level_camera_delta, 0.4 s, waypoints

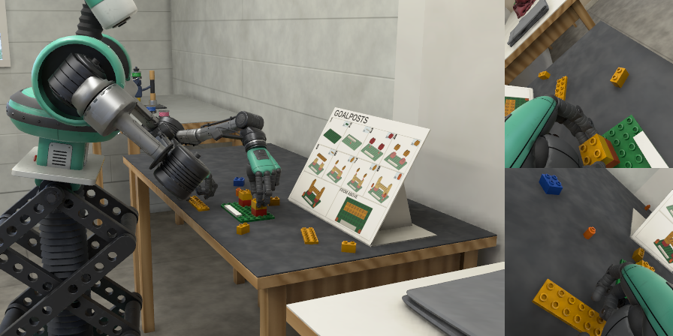R -157 488 1675, 0 100 -1, 93 0 37, 25, tips 17 19 106, 17 75 108, 6 44 74, -10 40 66, -21 39 60. L 16 453 1564, 1 100 -2, -35 2 94, 26, tips 15 -26 124, 23 -67 125, 6 -67 125, -10 -42 56, -22 -42 51. Base. Camera 499, 0 23 97, 100 0 0

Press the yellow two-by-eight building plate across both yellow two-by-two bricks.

R500509500500500500501t500500500i500500500m500500500r500500500l500500500 L500502501500500500485t501472490i499513496m499514495r500500500l501500500 B500500500
